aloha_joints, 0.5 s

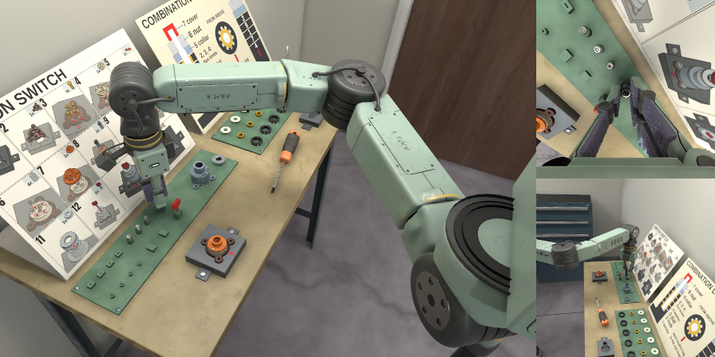R joints 53 98 -86 91 -82 94 -16, 771 -63 866, 0 0 -100, 82 -57 0, 13. Torso joints 610. Base. Camera 359 332 1457, 28 -65 -71, -90 -43 4
[0.919, 1.717, -1.503, 1.591, -1.426, 1.633, -0.283, 0.11, 0.610, 0.000, 0.000, 0.000]

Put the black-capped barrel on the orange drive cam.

[0.970, 1.788, -1.430, 1.676, -1.343, 1.681, -0.125, 0.00, 0.610, 0.000, 0.000, 0.000]
